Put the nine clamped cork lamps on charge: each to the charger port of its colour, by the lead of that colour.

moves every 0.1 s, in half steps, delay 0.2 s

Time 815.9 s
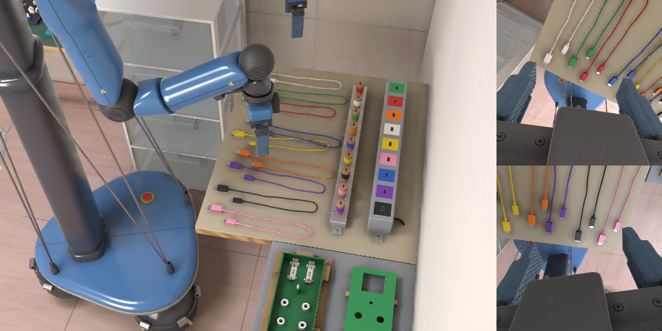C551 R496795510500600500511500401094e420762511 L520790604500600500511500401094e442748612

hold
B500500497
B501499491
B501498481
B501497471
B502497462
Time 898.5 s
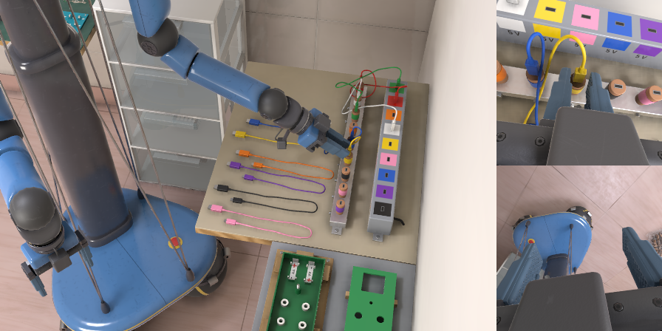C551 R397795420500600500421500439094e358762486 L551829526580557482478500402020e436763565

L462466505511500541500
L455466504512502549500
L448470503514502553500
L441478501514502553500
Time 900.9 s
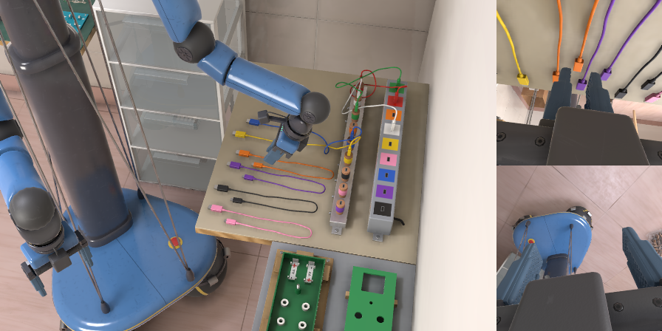C551 R396795420500600500421500439094e358762486 L500836528454588513473500404020e459759553

L480524505502500508500
L490516502
L496506502
hold
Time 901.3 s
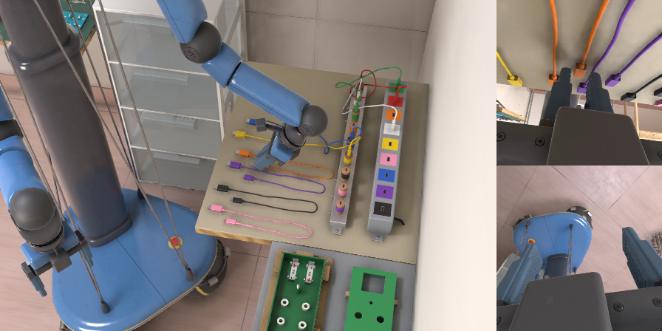C551 R397795420500600500421500439094e358762486 L494843530445582515474500403020e463758552

hold
L500500500500500500480
hold
hold
hold
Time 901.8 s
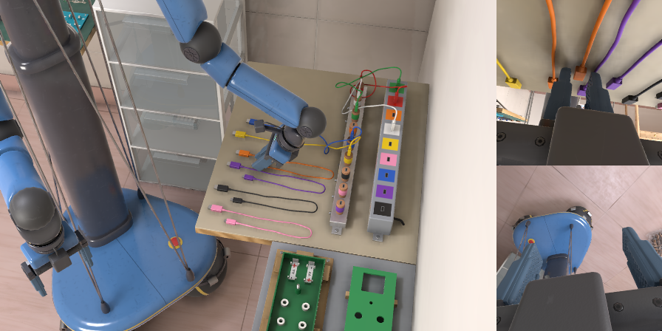C551 R396795420500600500421500439094e358762486 L494844530445582515474500404020e463758552

hold
hold
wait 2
L501486502498500490500
L504470503495500480500
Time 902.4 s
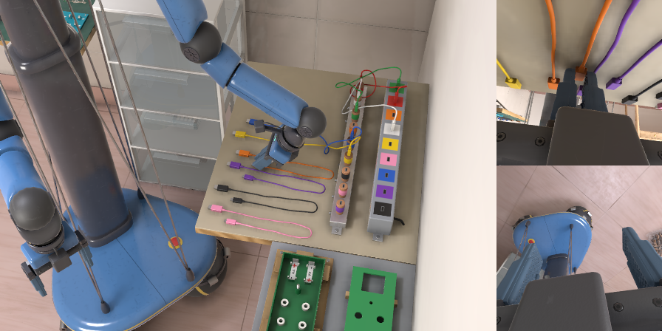C551 R396795420500600500421500439094e358762486 L494844530445582515473500404011e463758552

L512458506493500470500
L525450510492498464500
L541446516489498459500
L559448521488498452500
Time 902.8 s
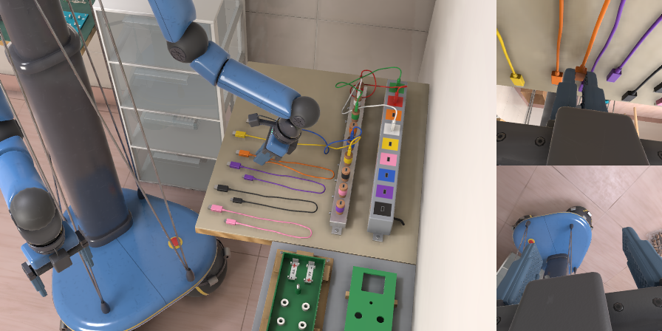C551 R397795420500600500421500439094e358762486 L495839530457589512473500404011e452761557

L574452525488498451500
L586458528488500451500
L594464531488500451500
L598470533488498451500
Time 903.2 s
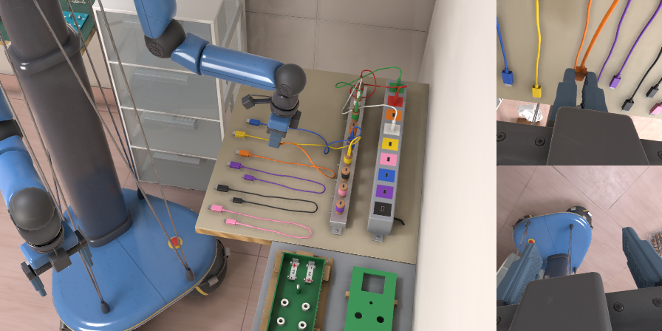C551 R396795420500600500421500439094e358762486 L507828535489599503475500403011e440763563

L600478534489498450500
L600484532489498450500
L596492530487500449500
L591498528487500449500
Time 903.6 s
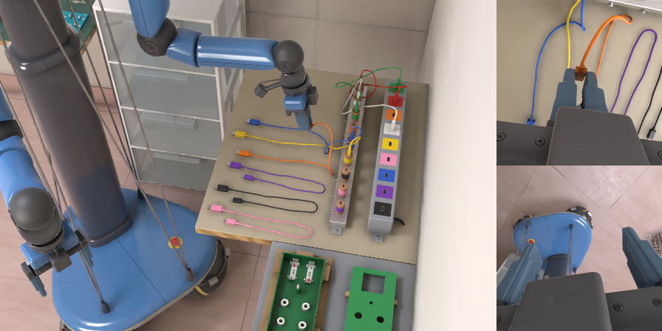C551 R397795420500600500421500439094e358762486 L525821541521598495476500403011e436763565

L579506527488498451500
L567512524488498451500
L548516517488498455500
L530518512491498462500
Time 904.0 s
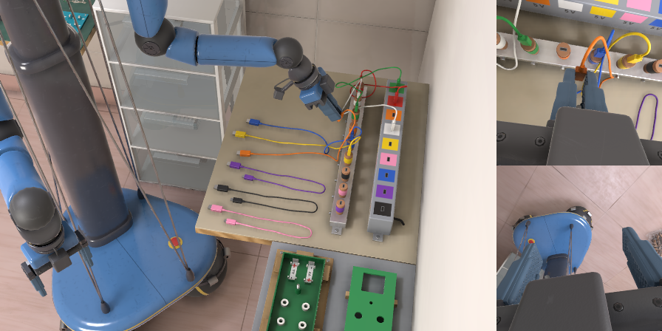C551 R397795420500600500421500439094e358762486 L546820548555582487477500403011e434763565

L517520508494500474500
L509520505496500486500
L504512505
hold
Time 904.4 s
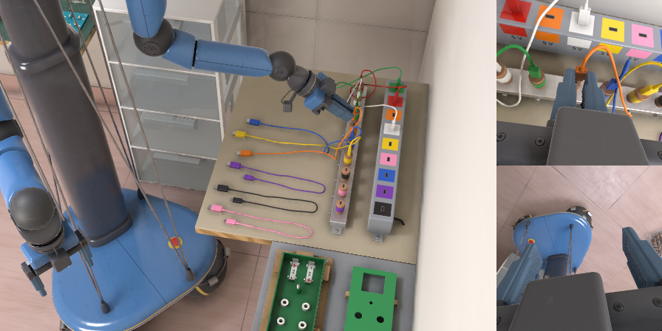C551 R396795420500600500421500439094e358762486 L556824551579559482478500403011e434763565

hold
hold
L499506498502500499500
L499512498
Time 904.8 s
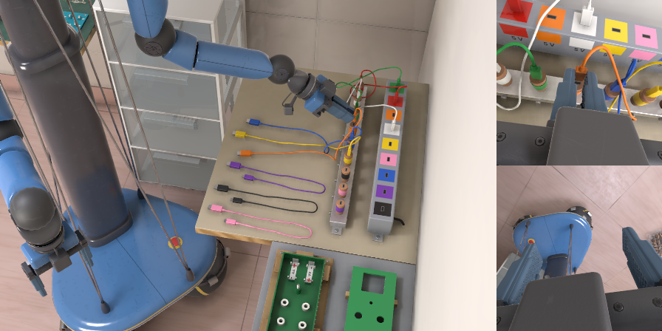C551 R397795420500600500421500439094e358762486 L556825552580558482478500403011e435763565

L500512500
L500512500
L500516500
L500518500
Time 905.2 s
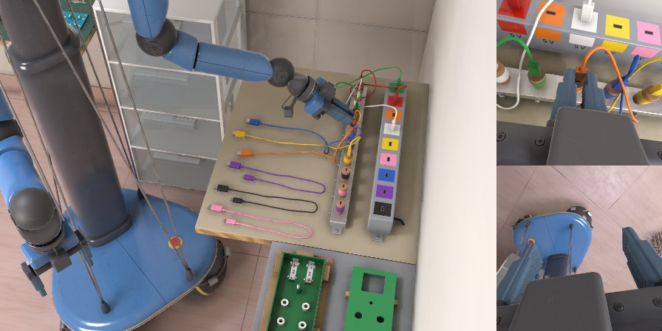C551 R396795420500600500421500439094e358762486 L556828552580557482478500403011e435763565

L500516500
hold
hold
hold
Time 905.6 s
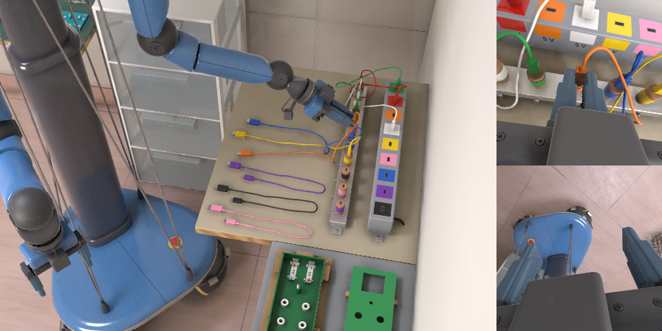C551 R396795420500600500421500439094e358762486 L556829552581556482478501402011e437763564

L500512500
L500516500
L500522500
L500530500
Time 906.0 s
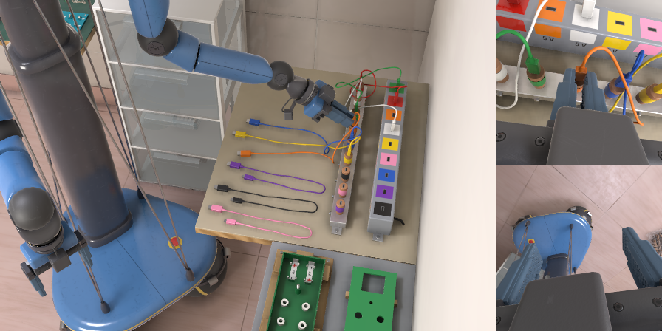C551 R396795420500600500421500439094e358762486 L556830552581556482478501402011e437763564

hold
L498528501
L498514501
L498500501
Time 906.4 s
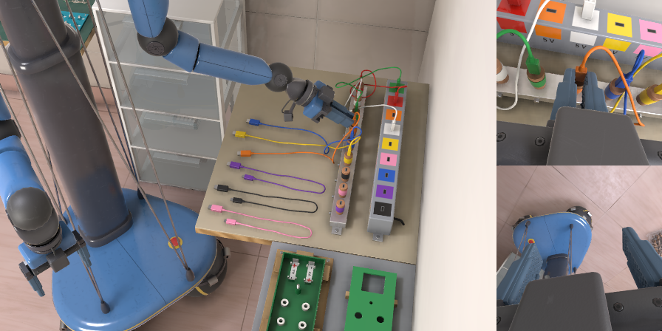C551 R396795420501600500421500439094e358762486 L556830552582554482478501402011e437763564

L498496501501500506500
hold
L500496500
hold
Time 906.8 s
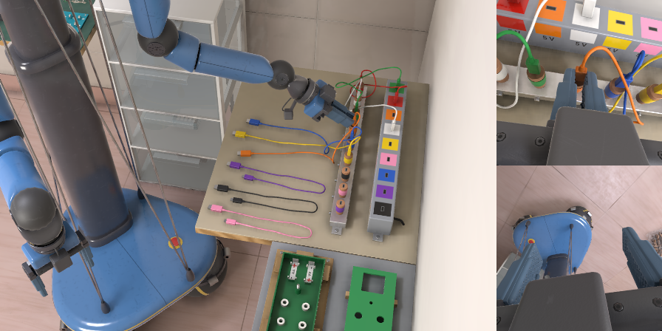C551 R397795420500600500421500439094e358762486 L556830552580557482478500402011e436763564

L500496500500500500515
hold
hold
hold
